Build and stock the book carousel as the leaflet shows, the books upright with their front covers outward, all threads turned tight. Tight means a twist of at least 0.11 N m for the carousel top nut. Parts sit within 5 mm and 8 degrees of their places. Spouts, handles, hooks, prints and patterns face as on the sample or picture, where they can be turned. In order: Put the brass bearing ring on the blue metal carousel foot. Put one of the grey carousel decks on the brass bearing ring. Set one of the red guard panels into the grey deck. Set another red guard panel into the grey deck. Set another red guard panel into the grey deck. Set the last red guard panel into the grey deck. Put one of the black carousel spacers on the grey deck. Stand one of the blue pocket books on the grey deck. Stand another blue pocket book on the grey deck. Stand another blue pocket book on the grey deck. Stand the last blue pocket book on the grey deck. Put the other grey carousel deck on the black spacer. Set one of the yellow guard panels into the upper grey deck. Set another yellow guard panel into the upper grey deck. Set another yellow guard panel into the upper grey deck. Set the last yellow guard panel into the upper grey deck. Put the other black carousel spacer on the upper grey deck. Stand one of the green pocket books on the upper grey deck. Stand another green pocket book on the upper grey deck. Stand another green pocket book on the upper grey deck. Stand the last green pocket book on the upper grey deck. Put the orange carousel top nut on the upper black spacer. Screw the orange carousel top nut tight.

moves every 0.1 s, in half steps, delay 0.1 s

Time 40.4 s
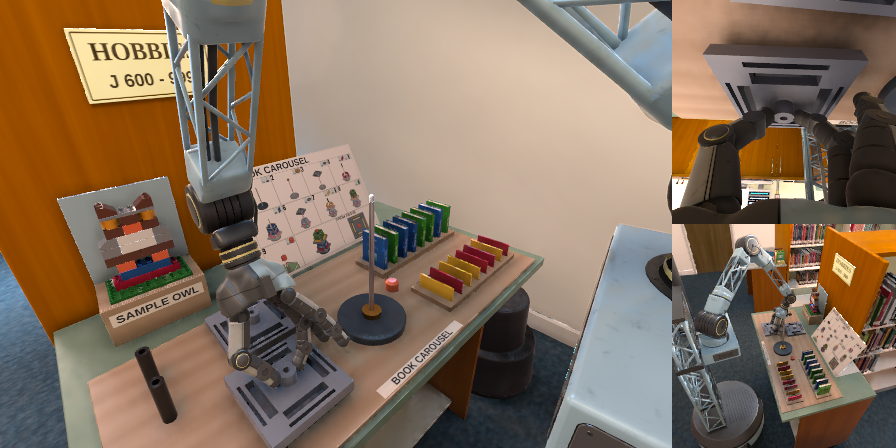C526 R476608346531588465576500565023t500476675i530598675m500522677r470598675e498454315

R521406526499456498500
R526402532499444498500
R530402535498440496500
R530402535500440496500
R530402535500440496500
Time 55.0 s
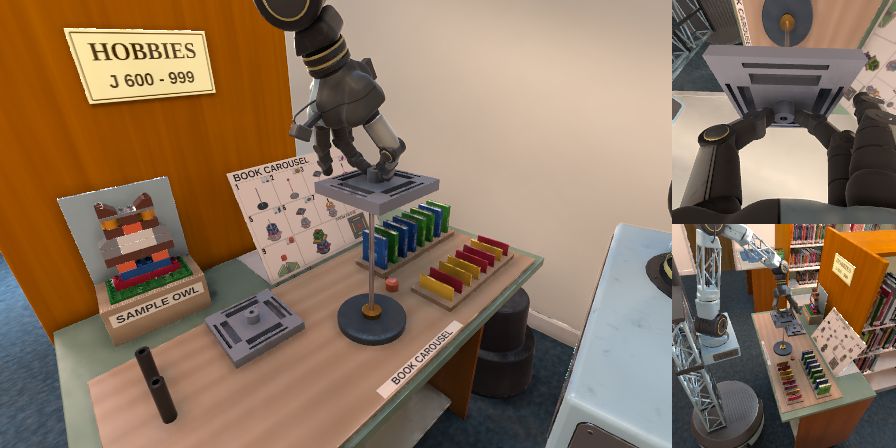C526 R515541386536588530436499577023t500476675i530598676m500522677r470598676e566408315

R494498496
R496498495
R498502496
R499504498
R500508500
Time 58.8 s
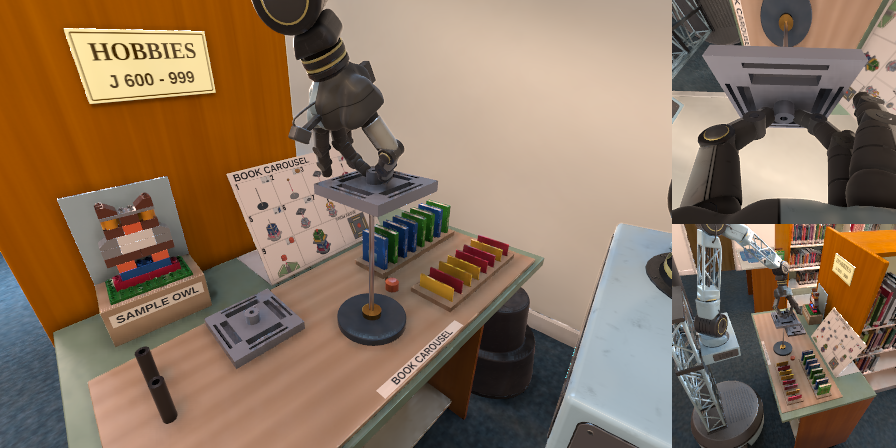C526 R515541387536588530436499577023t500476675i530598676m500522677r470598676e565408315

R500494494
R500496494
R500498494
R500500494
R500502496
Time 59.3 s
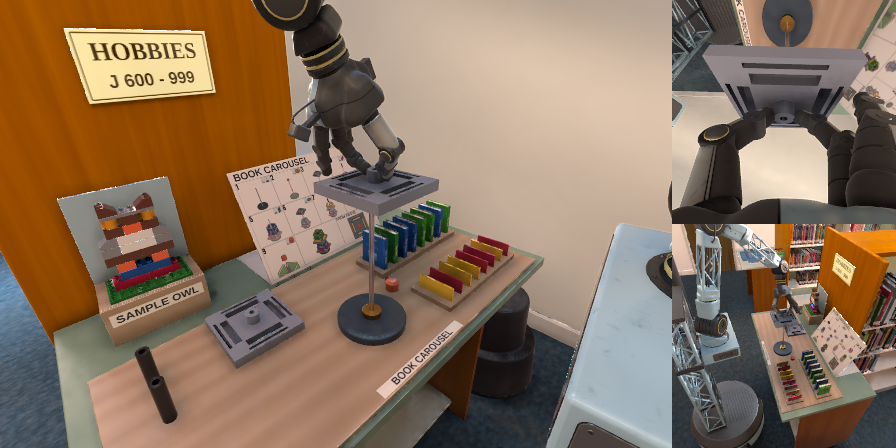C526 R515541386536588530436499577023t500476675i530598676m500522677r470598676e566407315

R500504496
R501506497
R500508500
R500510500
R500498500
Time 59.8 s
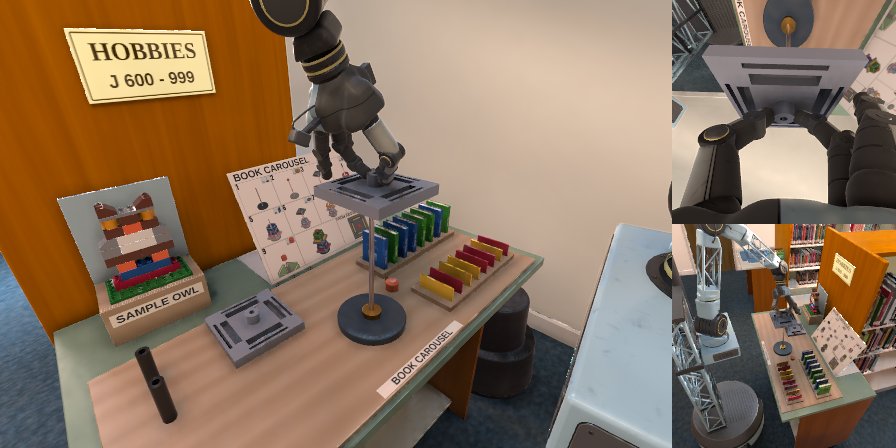C526 R515542385536588530436500577023t500476675i530598676m500522677r470598676e565408314

hold
hold
hold
hold
hold
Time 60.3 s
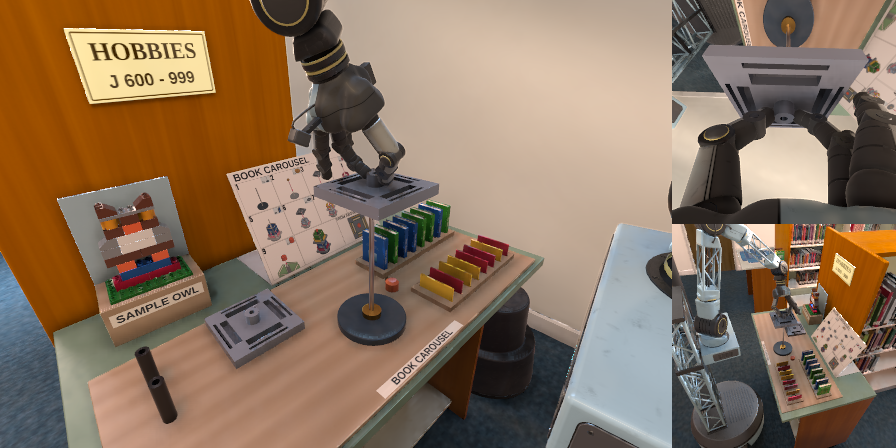C526 R515542385536588530436499577023t500476675i530598676m500522677r470598676e565408314

hold
R500496500
R500492500
R501490502
R503492501
R503496503
R506498504
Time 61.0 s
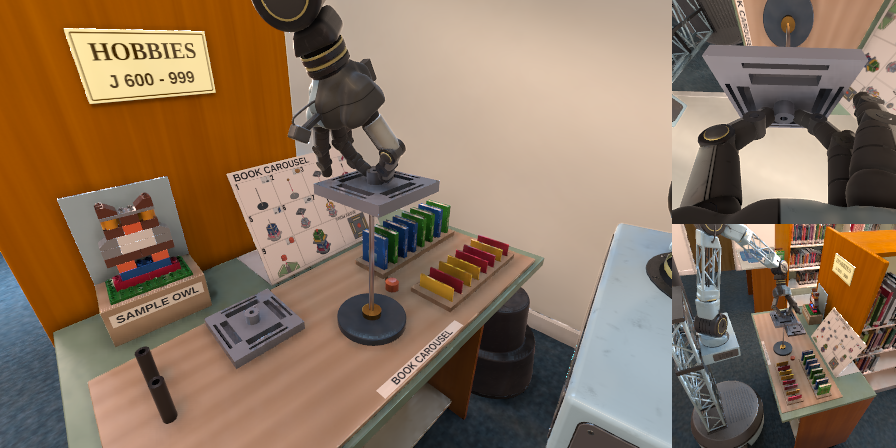C526 R515541385536588530436499577023t500476675i530598676m500522677r470598676e566407315

R504500505
R503502503
R500506500
R500508500
R500510500
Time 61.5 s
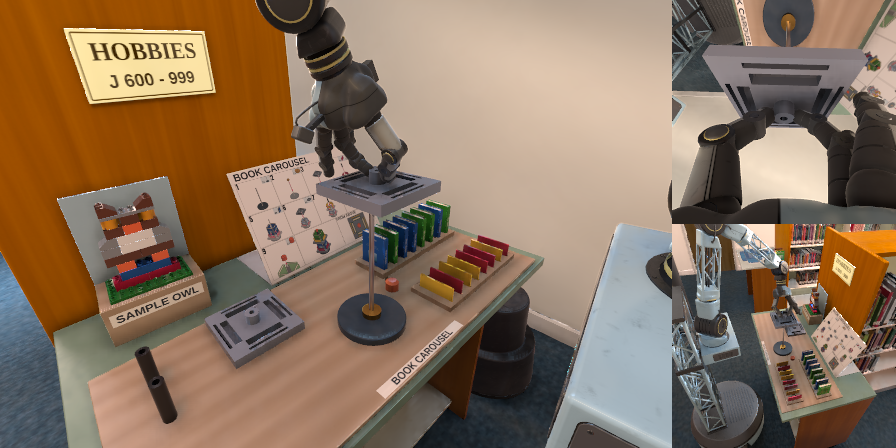C526 R516542386536588530436500577023t500476675i530598676m500522677r470598676e566407315

R500510500
R500498500
hold
hold
hold
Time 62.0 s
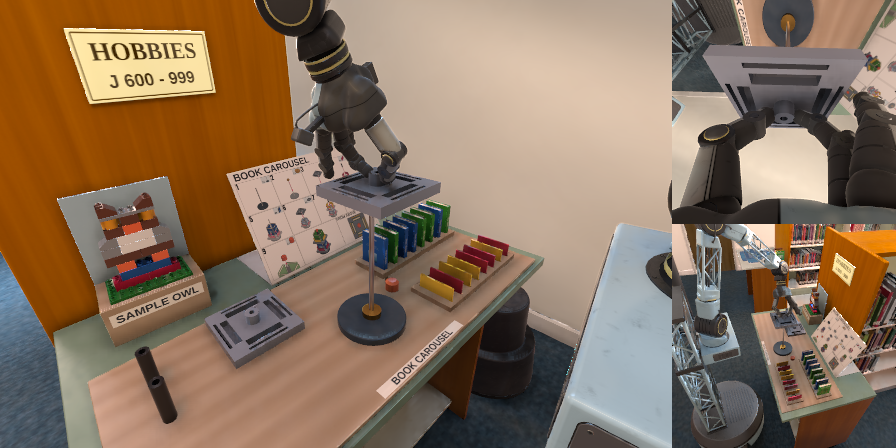C526 R516542386536588530436499577023t500476675i530598676m500522677r470598676e566408315

hold
hold
R499496498
R499492498i500501499m500456476r500501499
R500490500
R498492501
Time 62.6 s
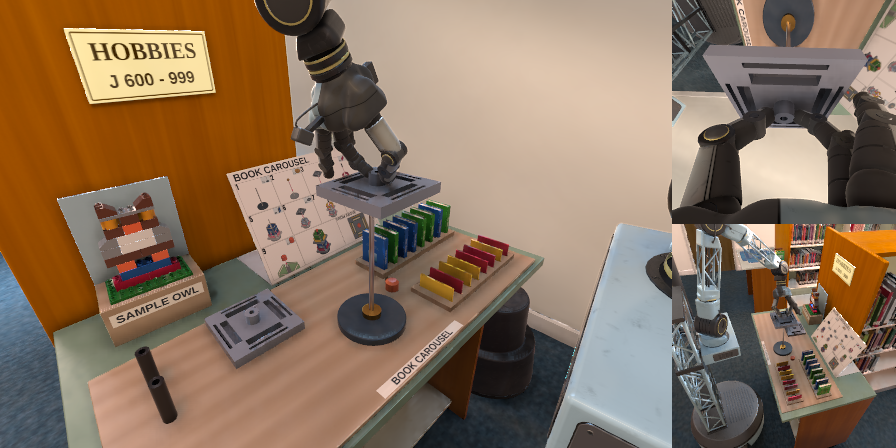C526 R515542386536588530436499577023t500476675i530598675m500522677r470598675e566408315

R496494502i500498501r500498501
R494496500
R494498500
R494498500
R494500500
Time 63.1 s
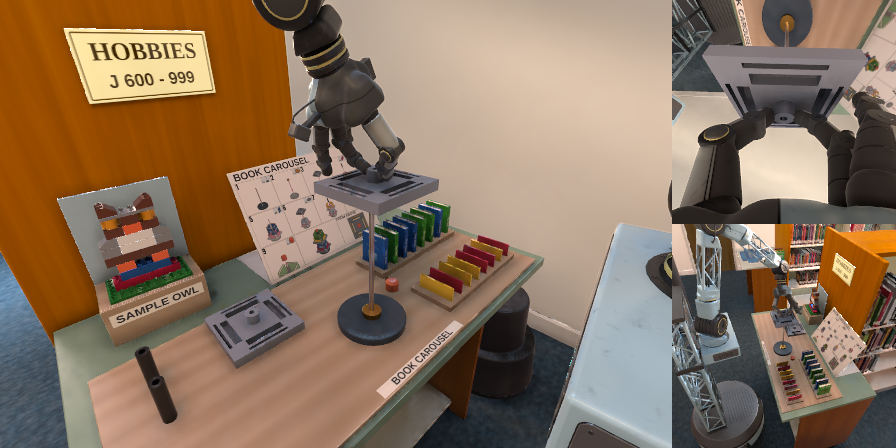C526 R514541386536588530436500577023t500476675i530597676m500522677r470597676e566408315

R496504500
R497508499
R500508500
R502508499
R502510499
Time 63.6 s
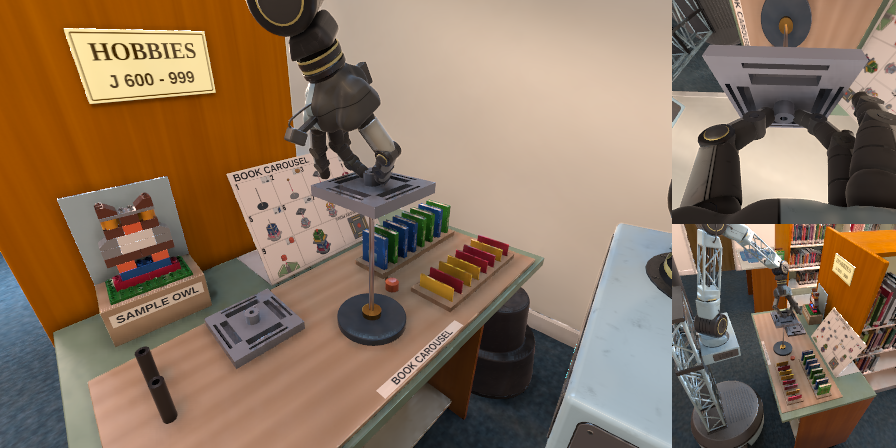C526 R513542386536588530436500577023t500476675i530597676m500522677r470597676e564408315

R500510500
R498510501
R500510500
R500510500
R500508500
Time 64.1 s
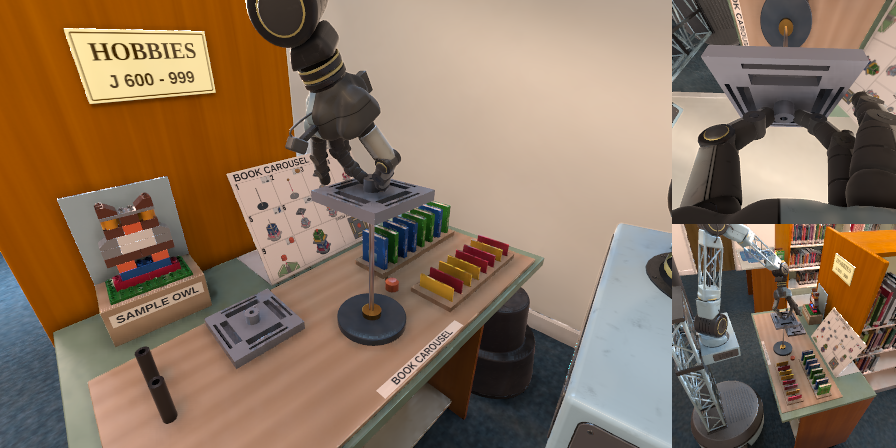C526 R513545386536588530436500577023t500476675i530597676m500522677r470597676e562409315

hold
hold
hold
R501520502
R500542500
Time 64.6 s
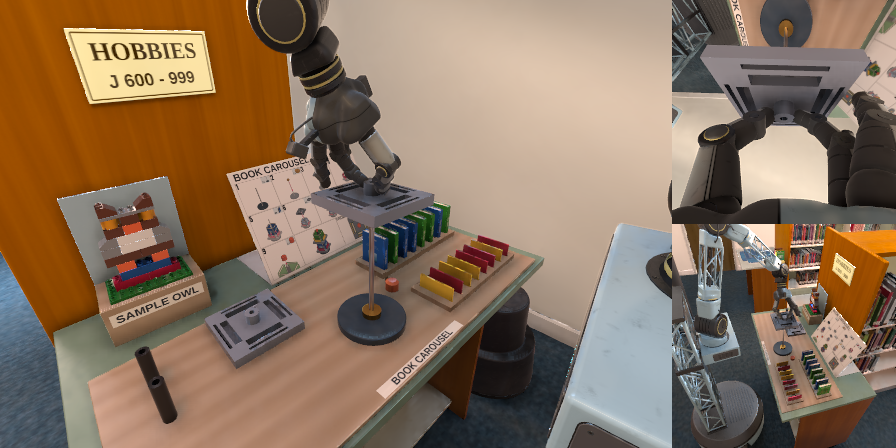C526 R513546386536588530436500577023t500476675i530597676m500522677r470597676e561409315

R500560500
R500564500
R501568502
R501568502
R501568502
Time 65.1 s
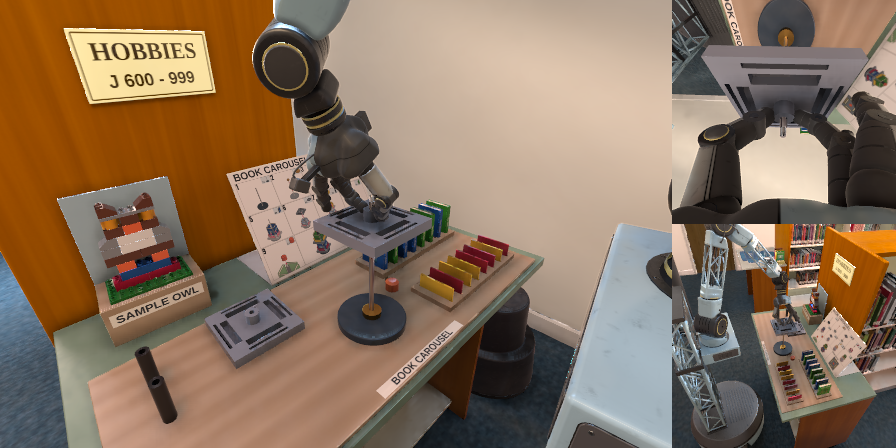C526 R513561386536588530436500577023t500476675i530597676m500522677r470597676e548414314

R501568502
R501568502
R501568502
R501568502
R501568502
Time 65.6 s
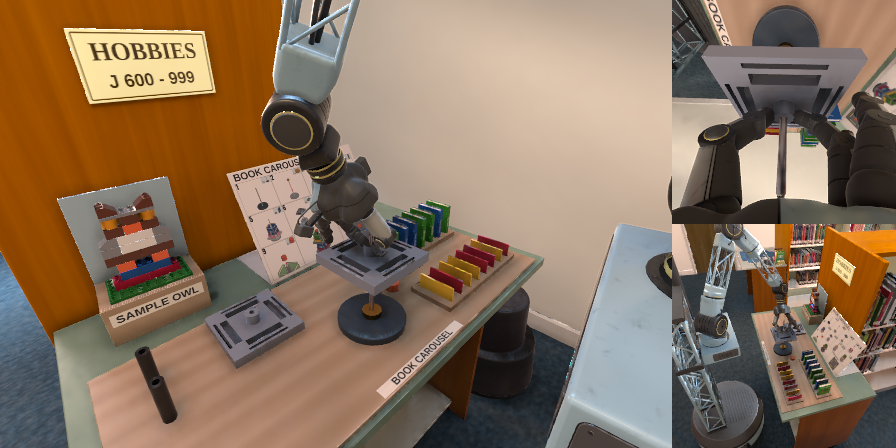C526 R513578386536588530436500577023t500476675i530597676m500522677r470597676e533422315

R501568502
R500568500
R500566500
R500562500
R500548500
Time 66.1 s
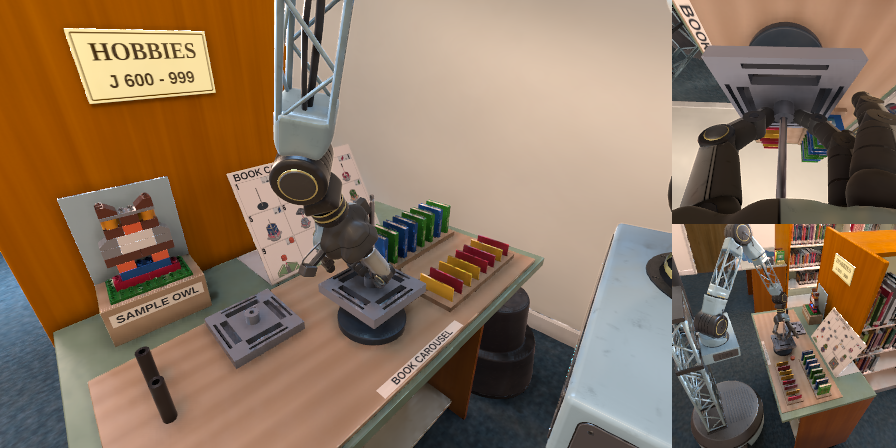C526 R513596386536588531436500577023t500476675i530597676m500522677r470597676e517433317

R500532500
R500520500
R500516500
hold
R500502500
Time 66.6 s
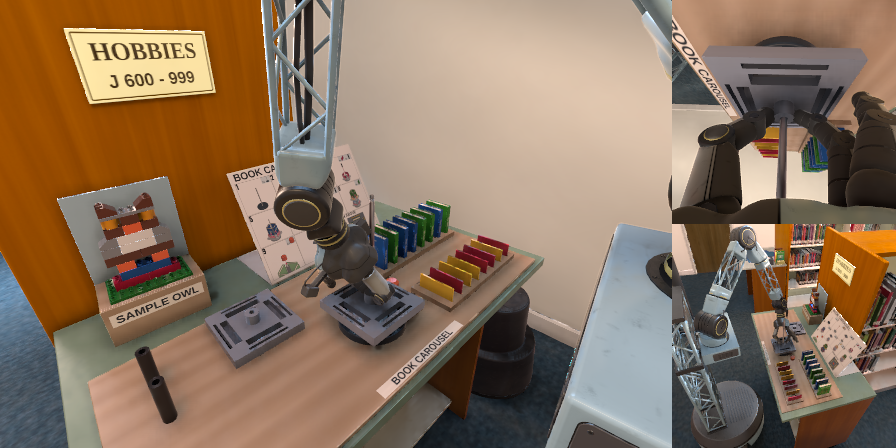C526 R513605386536588530436500577023t500476675i530597676m500522677r470597676e511440318

hold
hold
Rt500515495m500476491
R501496502t500501500m500499500
Rt500499500m500501500
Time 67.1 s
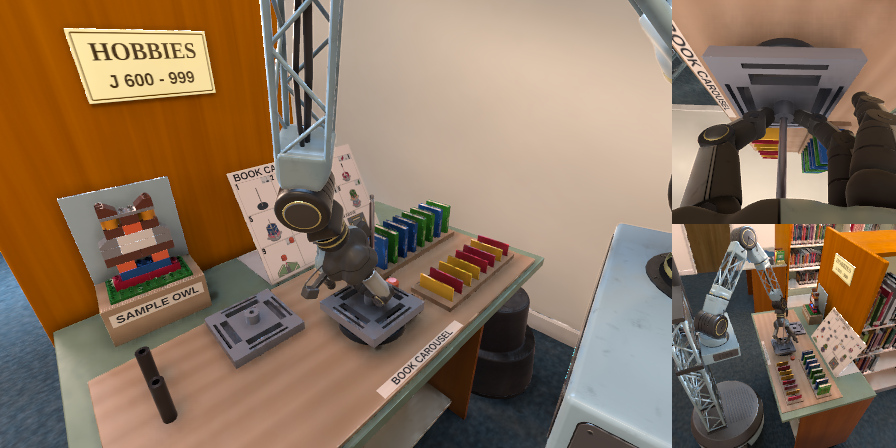C526 R513605386536588530436499577023t500476675i530597676m500522677r470597676e510440318

hold
Rt500500499m500500499
Rt500500499m500500499
Rt500496500i500502499m500504500r500502499
Rt500493500i500515492m500507500r500515492
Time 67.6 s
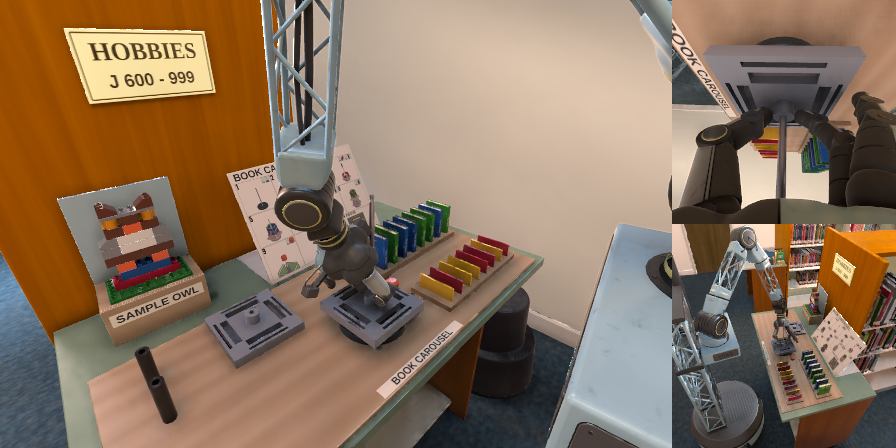C526 R513605386536588531436499577028t500473675i530597676m500524677r470597676e511440318

Rt500493500i500520487m500507501r500520487
R499498498t500496500i500519487r500519487
R493488494i500510492m500501500r500510492
R487472488i500508494
R476460479
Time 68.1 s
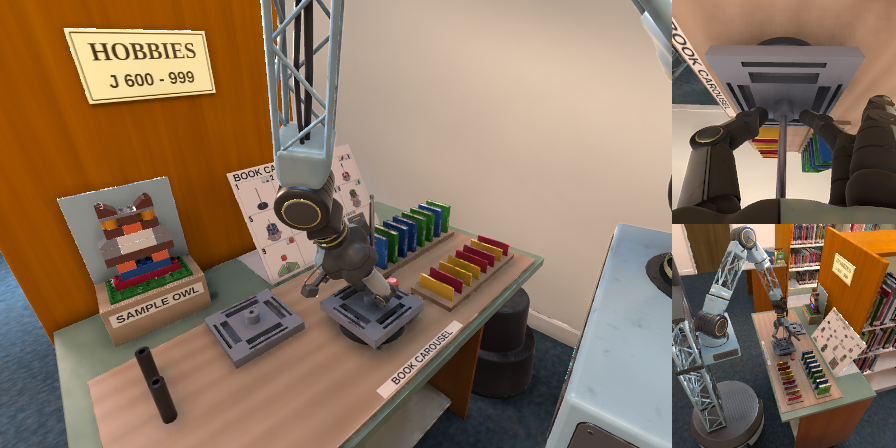C526 R513605386536588530436499577042t500466675i530613667m500531678r470613667e511439318

R467450472t500498500m500502500
R473432476t500495500i500505496m500506500r500506495
R486410486t500492500i500505496m500509500
R500394496499502503500t500489500i500505495m500511500r500504497
R504390498495502504500t500488500m500512500r500505496
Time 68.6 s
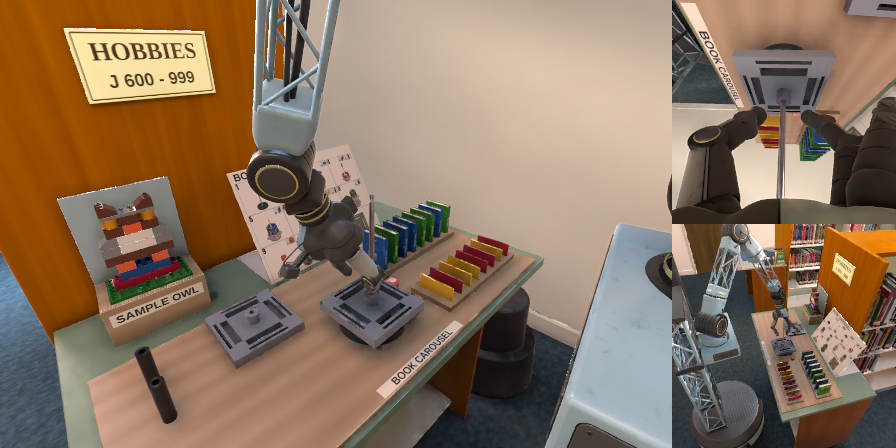C526 R507589381535588531436499577050t500463675i530621660m500536678r470617663e523429313

R510388504493502505500t500487500i500504497m500512500r500505496
R520390511492502508500t500487500i500503497m500512500r500505495
R536402524489502511500t500487500i500504496m500512500
R554418536486502514500m500509500
R572456548485502517500t500494500i500501499
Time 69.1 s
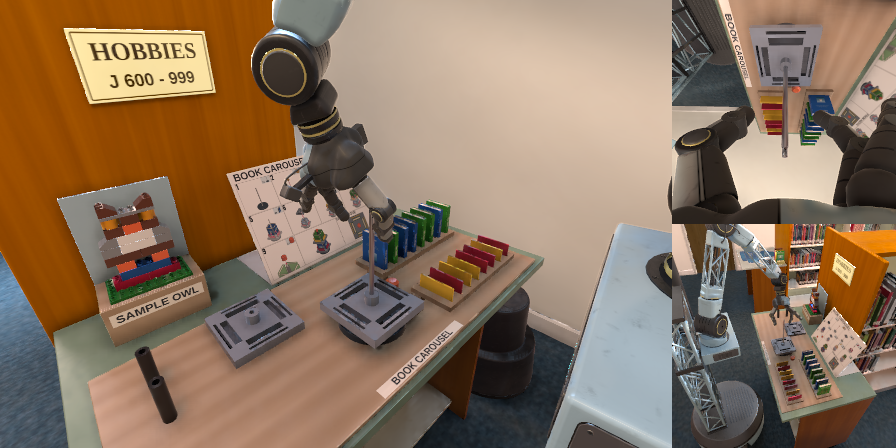C526 R510561382529592525437499577084t500445676i530624658m500553678r470623658e553412316

R584496552483500518500
R589534548485500517500
R586556540486500514500
R577564529490498513500
R566562523491498510500e475510530
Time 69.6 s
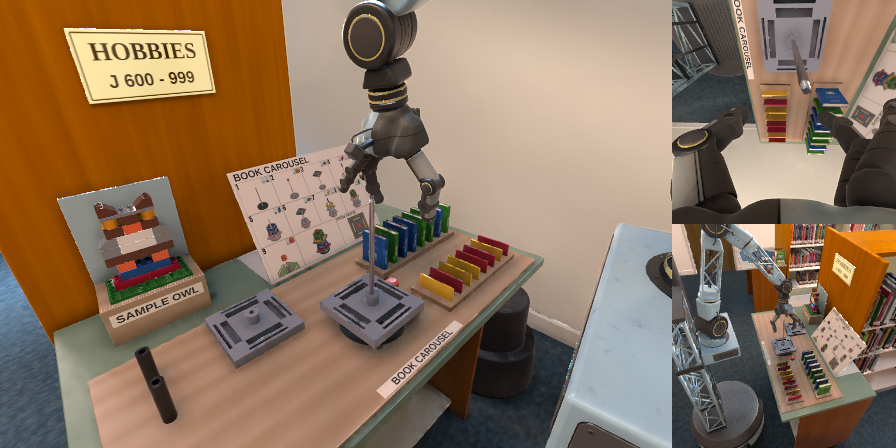C526 R531561394515598512437500578095t500440676i530625657m500558678r470624657e569407325

R562560520493498509500e469512534
R562566520493500509500e458518545
R564570524493500509500e455524559
R556570527495498509500e455530568
R547566530495498509500e463532578
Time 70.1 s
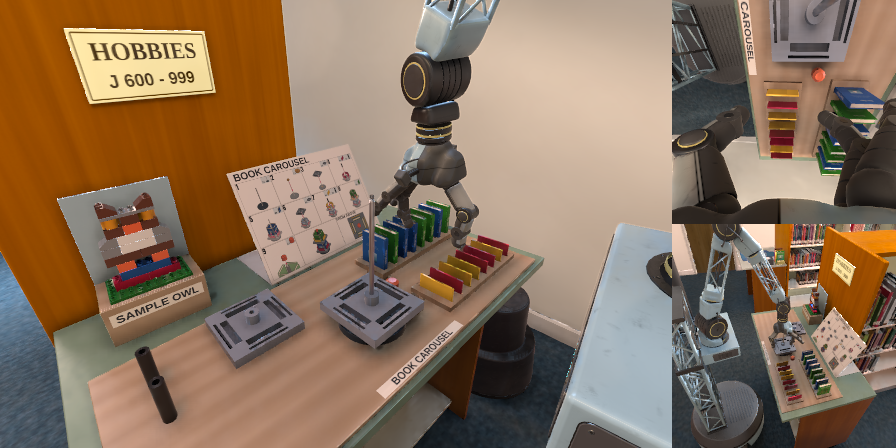C526 R547578400507600505436500577095t500440676i530625657m500558678r470624657e560411336

R541566531494498507500e470536586
R536572535494498507500e473544598
R530576535497498508500e475550603
R520568527498498505500e487544590
R510554513e500534569
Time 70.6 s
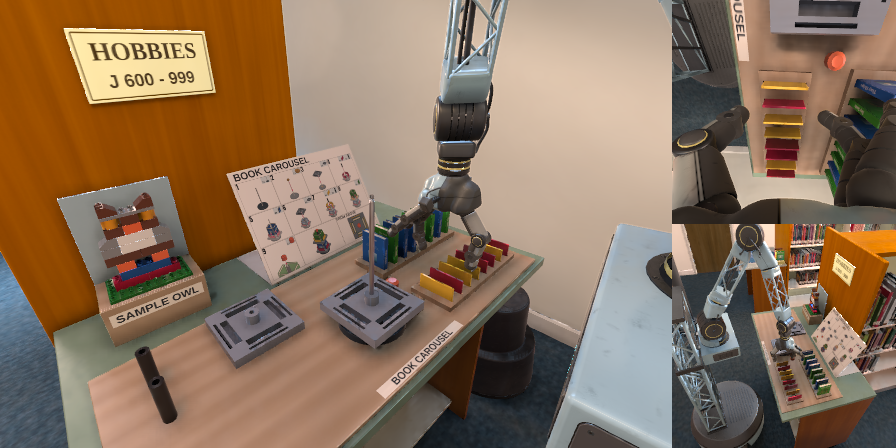C526 R558597408501600500435500576095t500440676i530625657m500558678r470624657e551422360

R503528503e506518536
R500508500501500502500e507504512
hold
hold
R502510499
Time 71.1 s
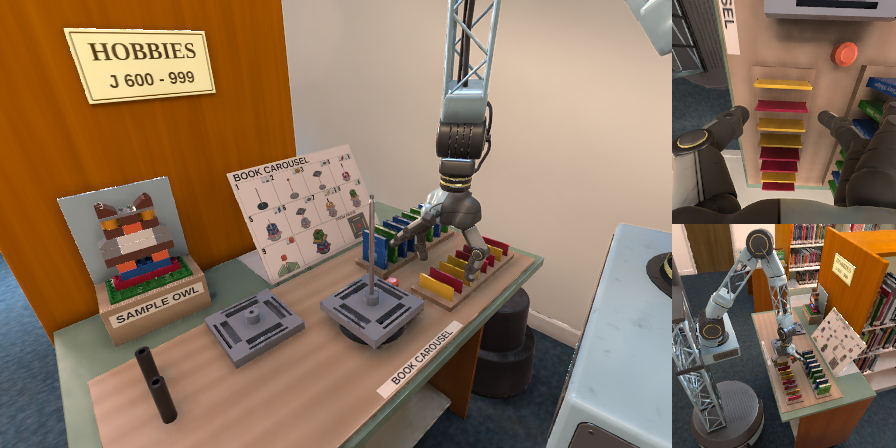C526 R560604410500600500434500576095t500440676i530625657m500558678r470624657e551427369

R504520500
R506526500
R503524501t500503500m500498500
R500522500t500506500m500494500
R500520500t500510500m500491500
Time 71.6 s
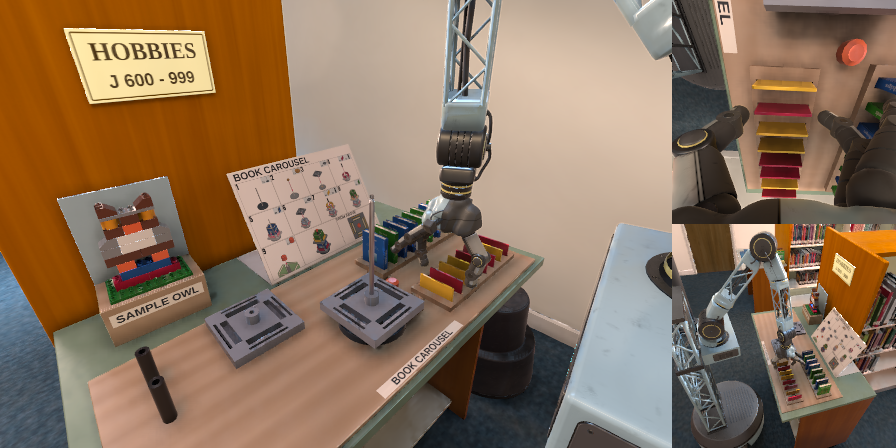C526 R561609410500600500435500576095t500440676i530625657m500558678r470624657e552429374

R500514500t500510500m500489500
Rt500504500m500495500
Rm500496500
Rt500507500i500495504m500487499r500496504
Rt500514499i500493506m500479498r500493506
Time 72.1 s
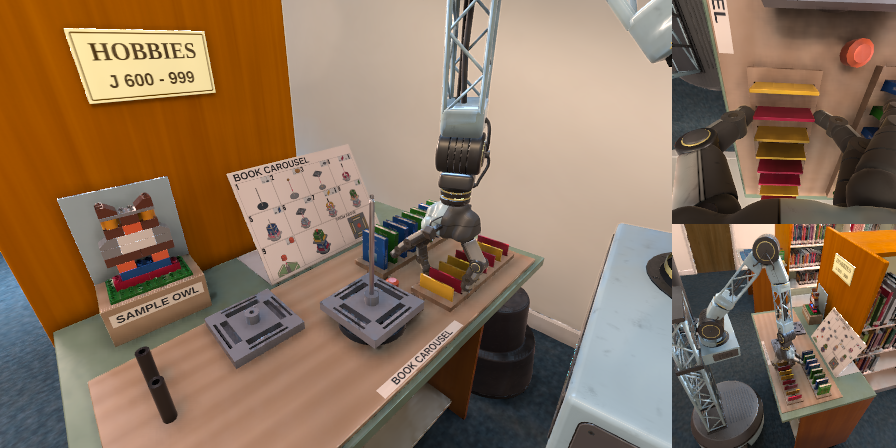C526 R560612410500600500435500576081t500447676i530625657m500551678r470624657e553431378

Rt500516499i500492506m500477497r500493506
R500498500t500517498i500492506m500476496r500492506
R502482499i500492506r500492506
R502462499i500492505r500492506
R500444494i500492505m500475496r500492505
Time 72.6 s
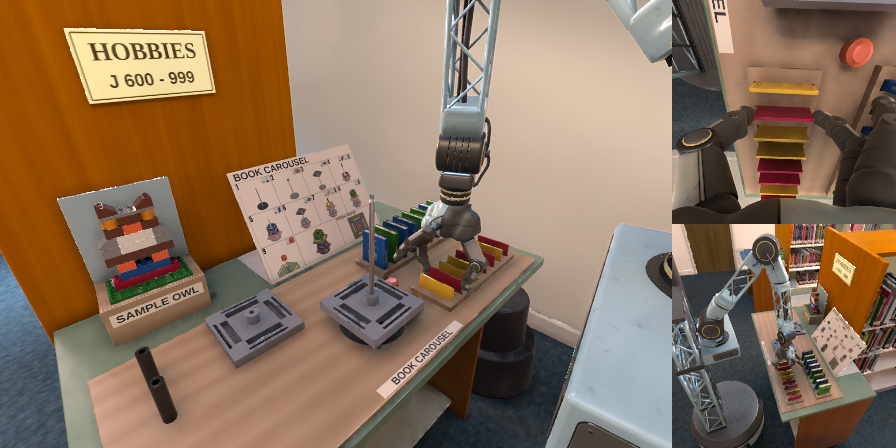C526 R561611410500600500434500576078t500448676i530614665m500549678r470615665e553430376

R495434487500504500500i500492505r500492505
R476430478499514498500i500492505r500492505e495458409
R454434471499522498500i500492504r500492505e500460409
R427448487501524497500i500492504r500493504e495474429
R410464507500524496500i500493504e483492457
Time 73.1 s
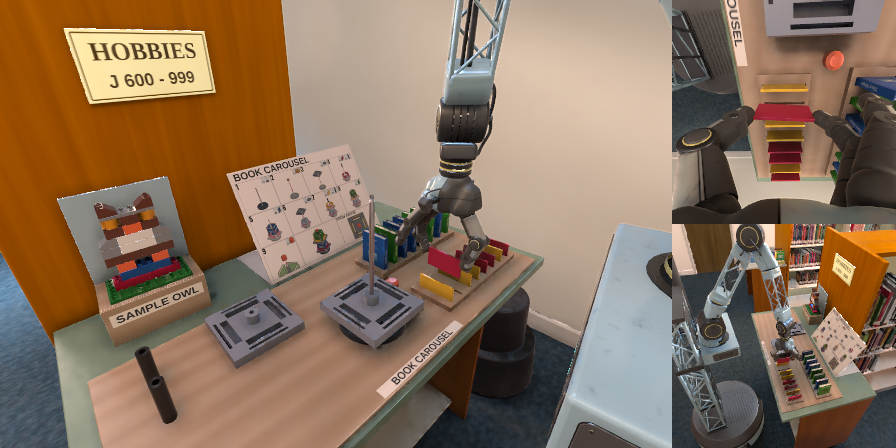C526 R556594406499600500441500581078t500448676i530602673m500549678r470603673e553420356

R400476524500522496500
R397484529500520496500
R397488529501520497500
R397492527501520497500
R394496522502518495500
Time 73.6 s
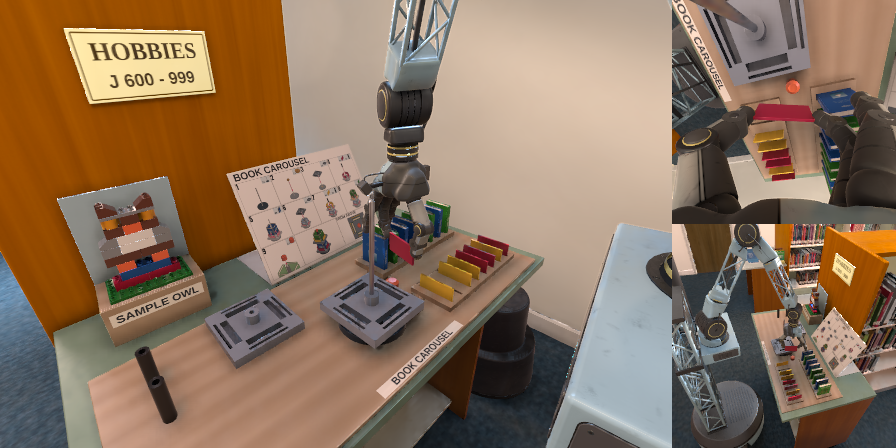C526 R531588411503600501458500591078t500448676i530595676m500549678r470598675e543422347

R394500511504516494500r500498500
R398506488504510494500
R408510464502502495500r500498501e442528453
R430510436501490497500e467512446
R453510411501476502500e496492448
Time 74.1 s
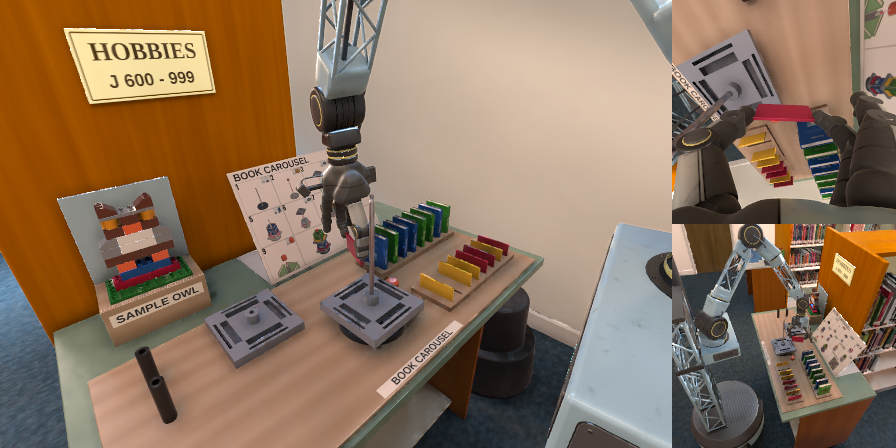C526 R504588410508600502469500595078t500448676i530595676m500549678r470596675e525430339

R482504397500468504500e526472457
R500502394497464508500e544462469
R513508400495464509500e551464488
R520516407493466509500e548470506
R516526435492474508500e525486520
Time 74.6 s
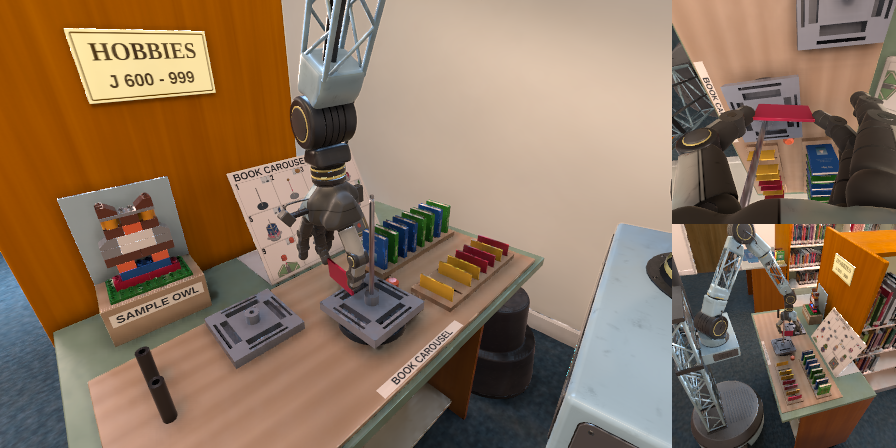C526 R499590385504600503445500583078t500448676i530595676m500549678r470596676e531424329

R512534465494486507500
R504528488
hold
hold
hold
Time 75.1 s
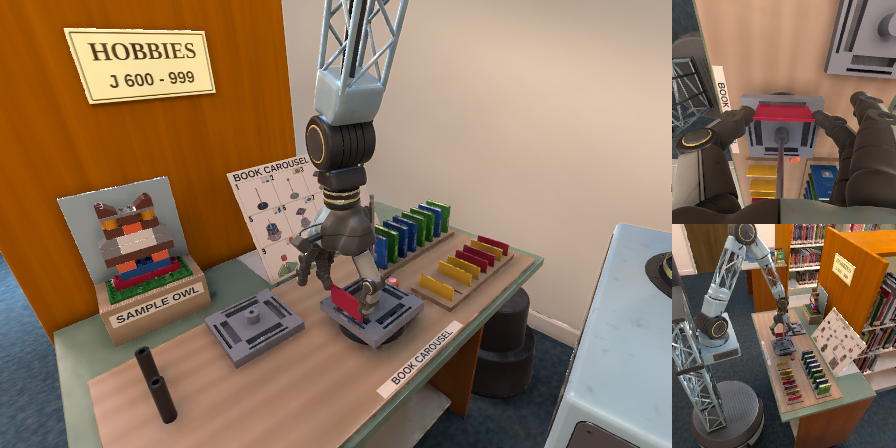C526 R501596376499600500435500576078t500448676i530595677m500549678r470596676e533424333

R501500502
hold
hold
R502504499500498500500
R503508501
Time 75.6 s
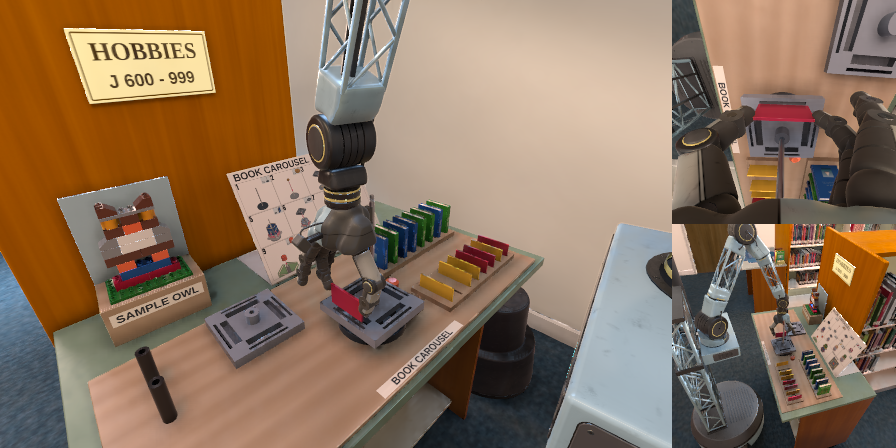C526 R501596376499600500435500576078t500448676i530595677m500549678r470596676e533424333

R504512500501496502500
R503512501
R503510501
R502510499
R502510499
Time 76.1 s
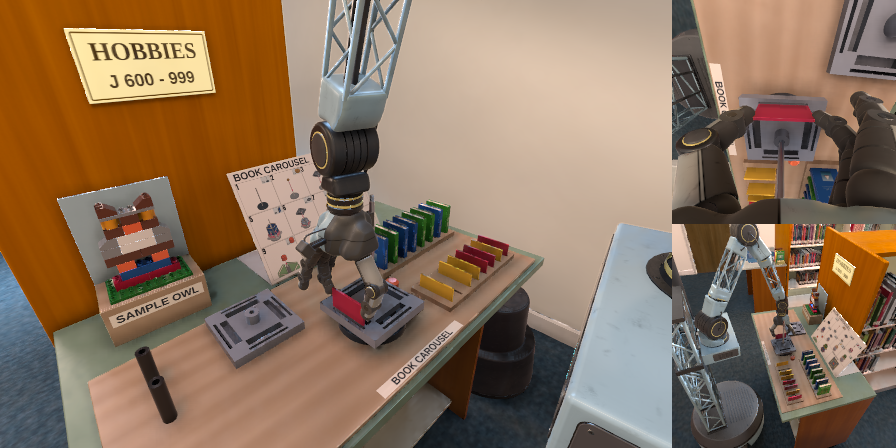C526 R502599376499600500433499574078t500448676i530595677m500549678r470596676e532425336

R500512500
R500512500
R500512500
R501510502
R500510500
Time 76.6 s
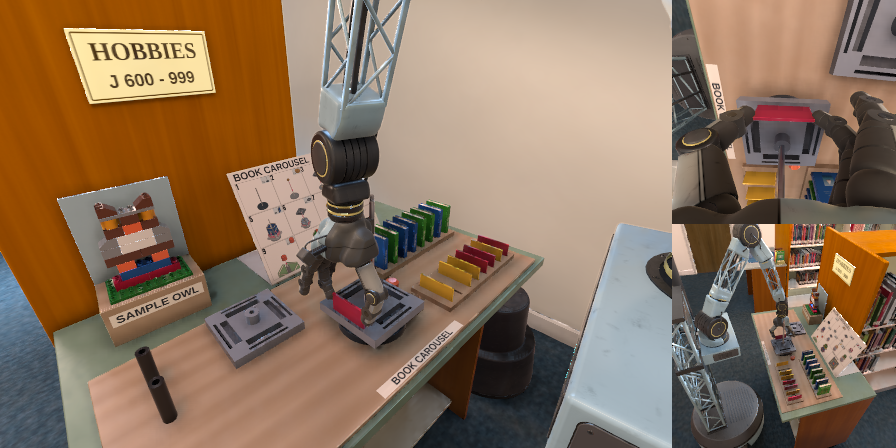C526 R502602376499600500433499574078t500448676i530595677m500549678r470596676e530426338

R500512500
R500510500
R500506500
hold
R500500500
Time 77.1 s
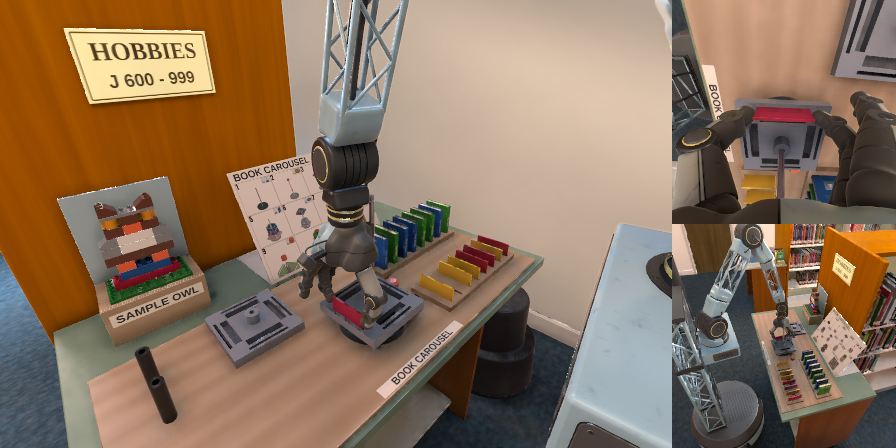C526 R502604376498600500433499574078t500448676i530595677m500549678r470596676e529428339

hold
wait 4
R503498501500498500500t500509500m500486499
Rt500501500m500499500
Rt500499500m500501500
hold
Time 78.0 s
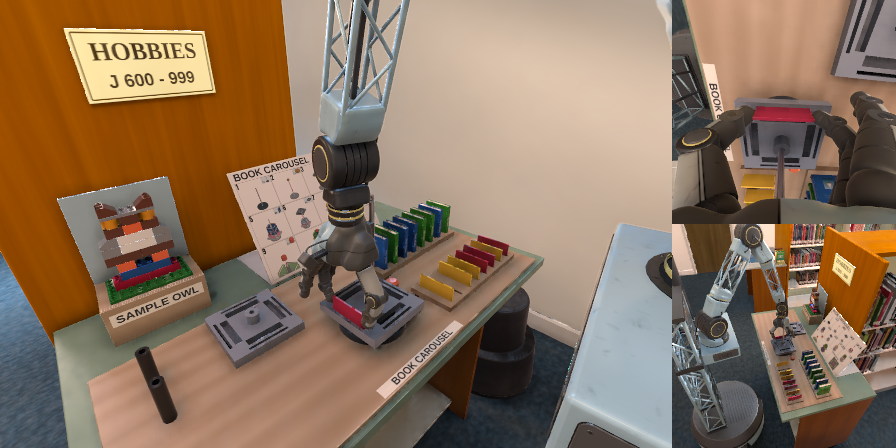C526 R502604376498600500433499574079t500447676i530595677m500550678r470596676e530427339

Rt500499500m500501500
hold
Rt500496501m500504500
Rt500483501i500514492m500512500r500514492
Rt500478500i500522487m500515500r500517490
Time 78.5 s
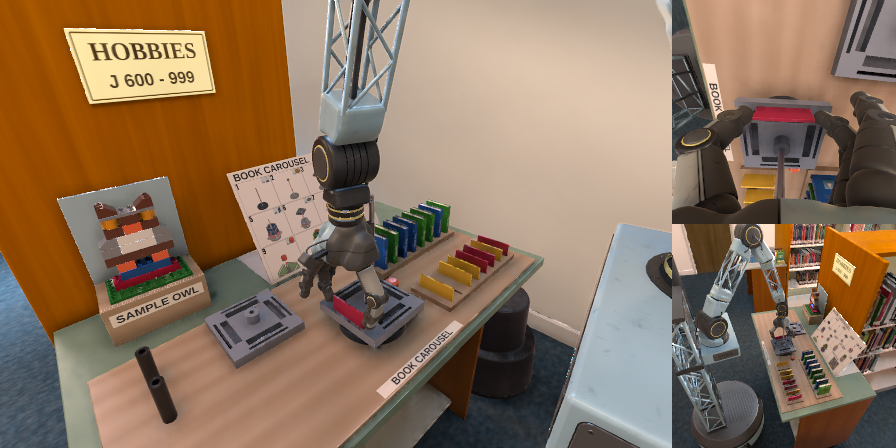C526 R502604376498600500433499574086t500444676i530595676m500554678r470596676e530427339

Rt500482499i500523486m500513500r500516490
Ri500516489r500516489
Rt500497499i500509492r500513490
Ri500505495r500510492
Rt500502500i500503497
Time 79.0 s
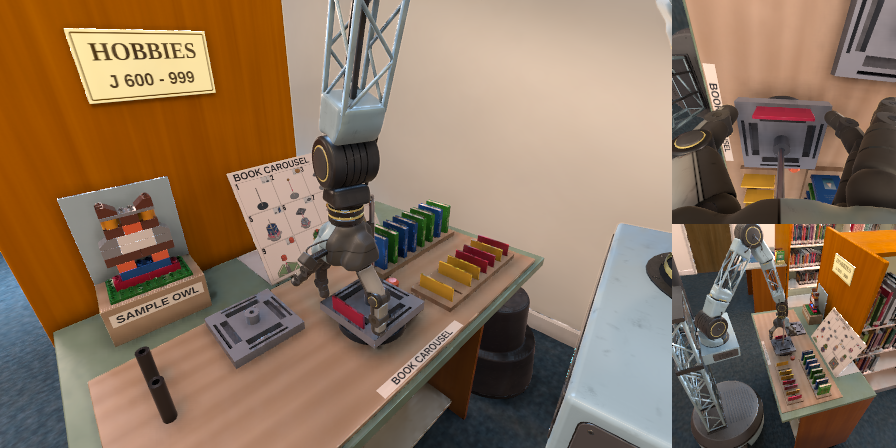C526 R502604376498600500433499574121t500424676i530621660m500568678r470621660e530427339

Rt500502500i500503497r500505496
Rt500502500i500503497
Rt500503500i500503497r500502498
R500496500t500503500i500503497
R500478500i500503497
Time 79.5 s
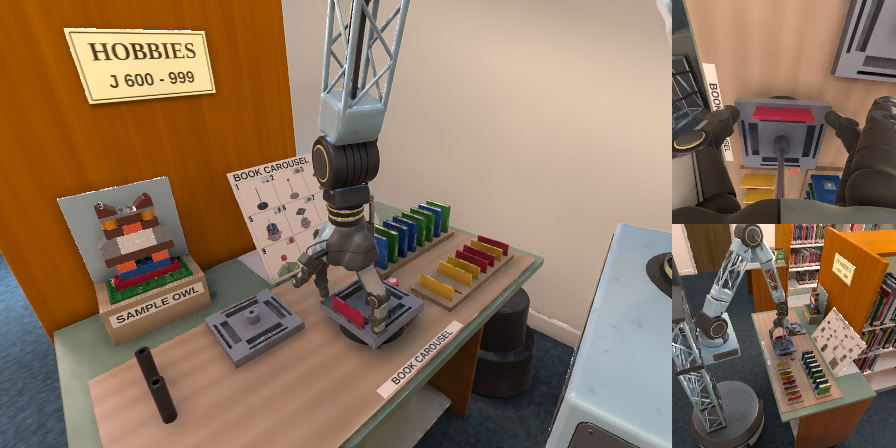C526 R502604376498600500433499574118t500427676i530618663m500568678r470625657e530427339

R498460505502502499500i500507494m500498500
R490446523505512496500t500504500i500508493m500495500
R483446548505524491500t500508500
R480464577506536489500t500510500m500495500
R483484600507544486500t500508500m500495500
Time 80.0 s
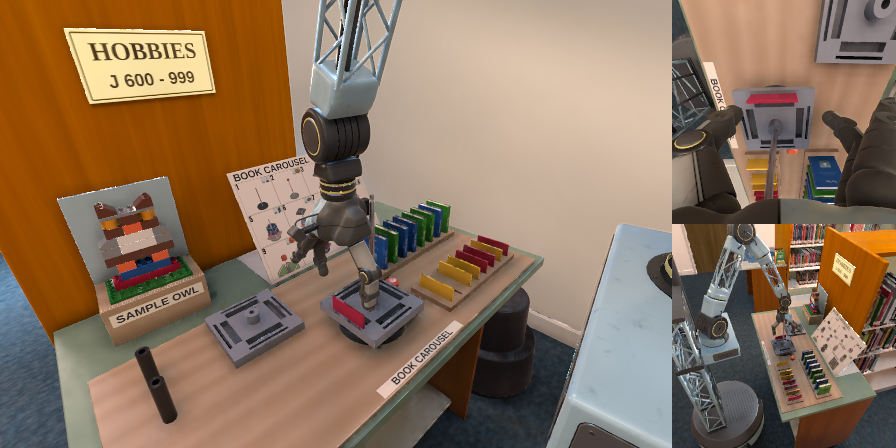C526 R500593383502600503441499581108t500433676i530621660m500564678r470624657e532424331

R495494608506546489500t500501500m500495500
R510494608503542492500t500499500
R537488601501534497500t500501500e479524539
R557486591502526499500t500503500e500510543
R579488565501512502500i500502498m500493500r500499501e526492543
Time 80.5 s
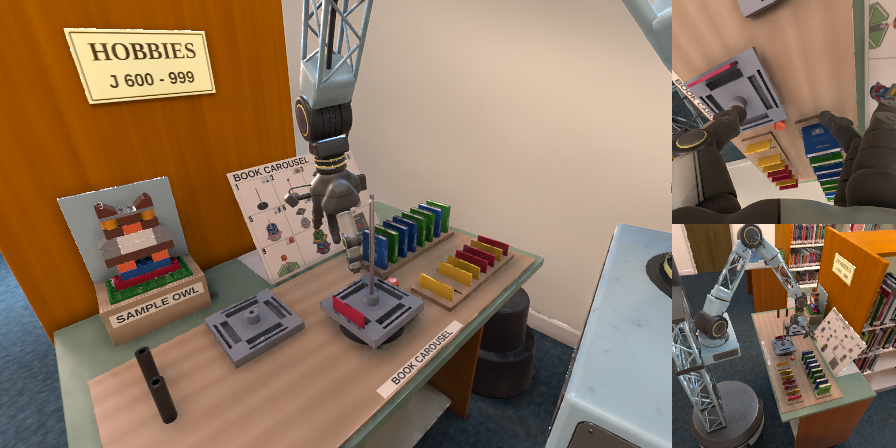C526 R504590410510599503474500597099t500436676i530622660m500559678r470624657e522432335

R596488545501500502500t500501500i500503497m500499500r500500499e546478544
R606490528500490504500t500502500m500497500r500499500e557470539
R608494516500486504500t500501500i500505496m500503500r500501499e563468537
R609500507499484503500e566470535
R612502504499484503500e569472536
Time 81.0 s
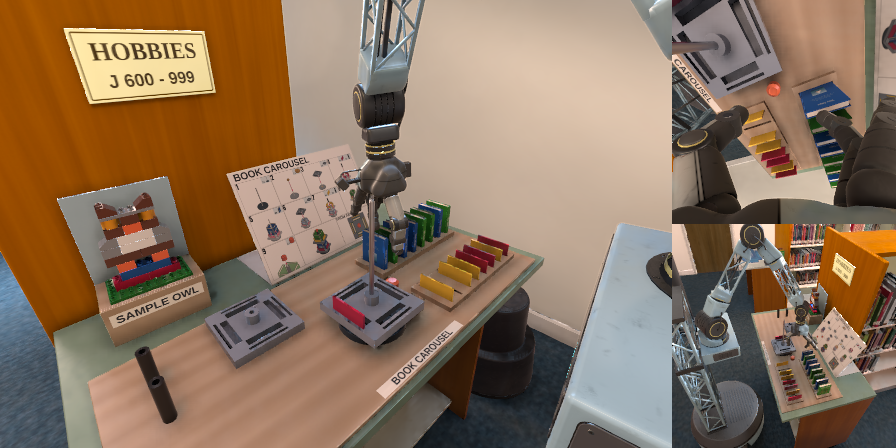C526 R529588419507600503470499596095t500439676i530623659m500557678r470624657e533427346

R612504504499484503500i500501499
R610506505499484503500
R609508507497484503500e550490538
R608512510497482503500e533500538
R606518517498478505500e521510545
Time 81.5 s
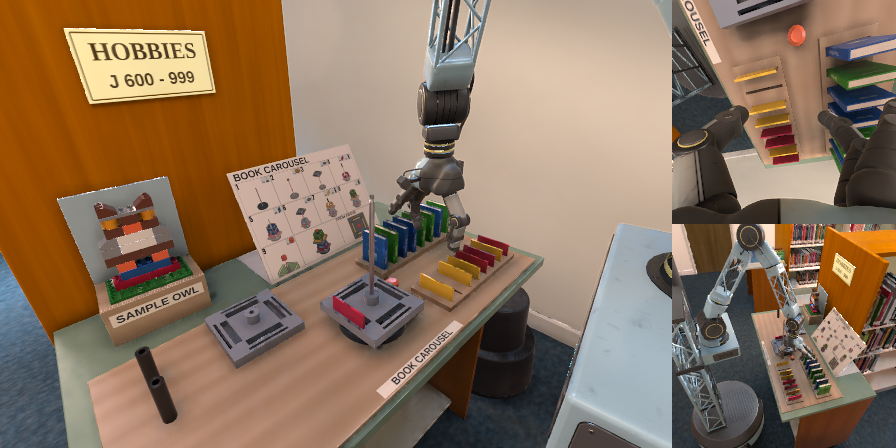C526 R557590420503600502456500590096t500439676i530625657m500558678r470625657e550422357

R601524525498474505500e515520557
R590534534497472503500e505532569
R574546537498472501500e499542576
R549550530500478500500e507540570
R525548518500488500500
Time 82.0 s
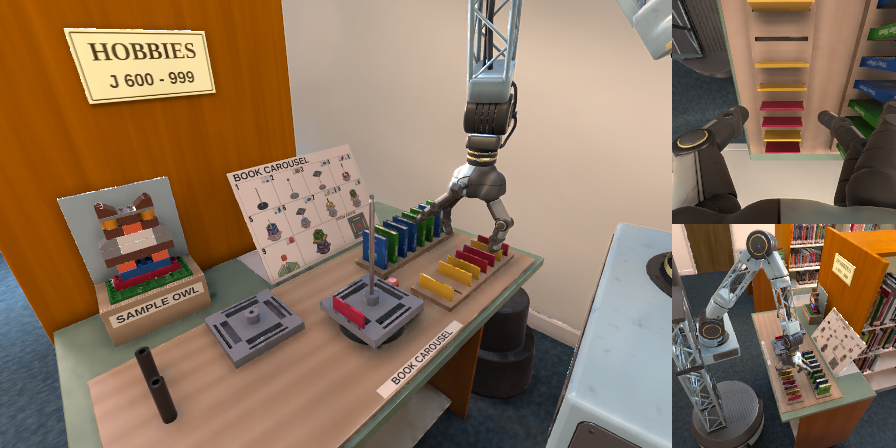C526 R580598427501600500437501578096t500439676i530625657m500558678r470625657e554428372

R507528506
R501512502
hold
hold
R499510498501498502500
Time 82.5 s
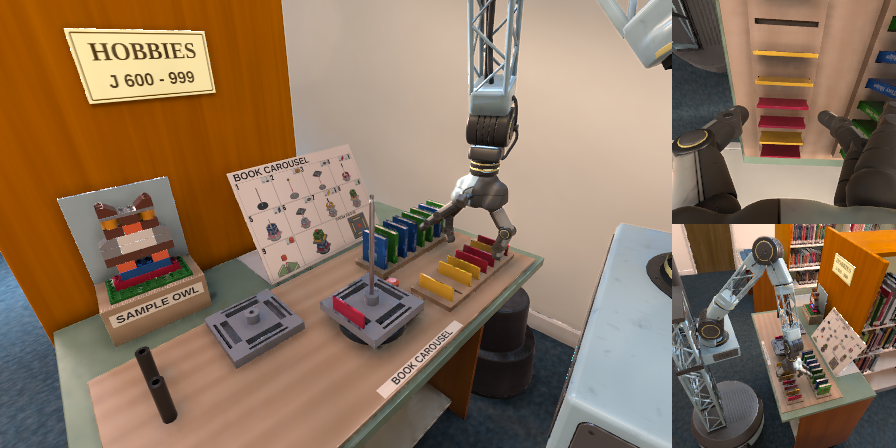C526 R582604429501600500435501576096t500439676i530625657m500558678r470625657e555432380

R501522497
R501528497
R500526500t500502500m500498500
R499526498t500505500m500495500
R502524499t500509500m500491500
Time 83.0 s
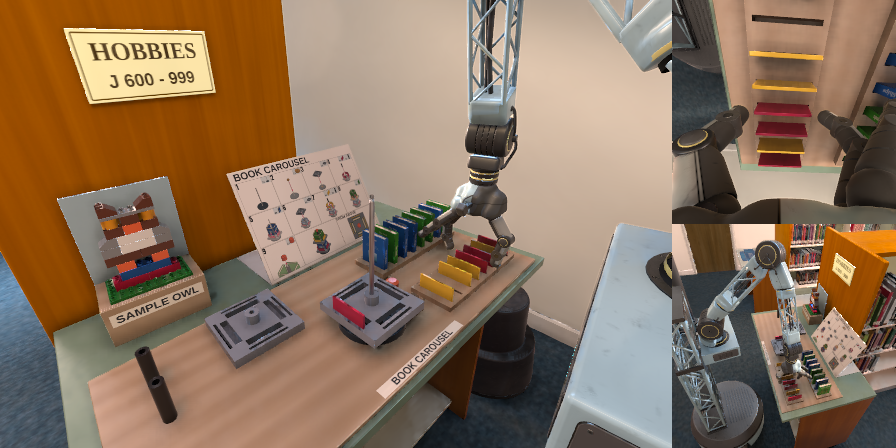C526 R582609428500600500434500575095t500440676i530625657m500558678r470625657e557434385

R501514502t500511500m500489500
Rt500509500m500495500
Rt500499500m500499500
Rt500503499i500497503m500490499r500497503
Rt500509499i500493506m500480498r500493506
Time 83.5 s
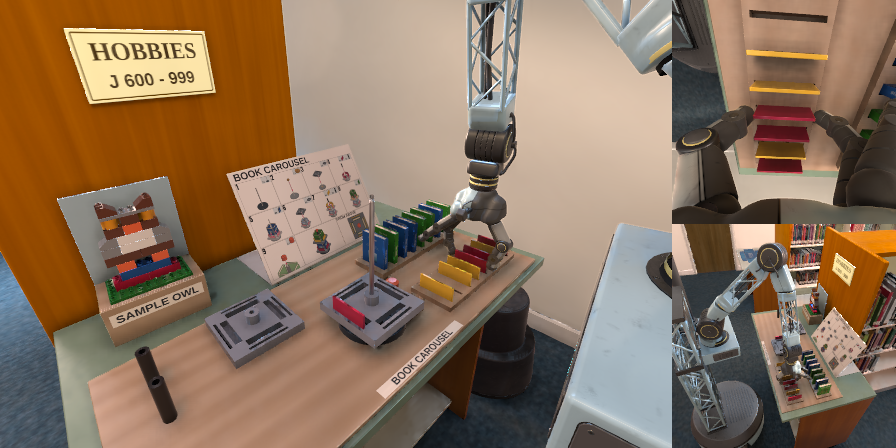C526 R583612428500600500434500575082t500446676i530625657m500551678r470625657e558436388

Rt500515498i500493506m500476496r500493506
R500498500t500515499i500492506m500478497r500492506
R500482500t500518498i500492506m500476496r500492506
R501460497i500492506r500492506
R502440488501496502500i500492505r500492505
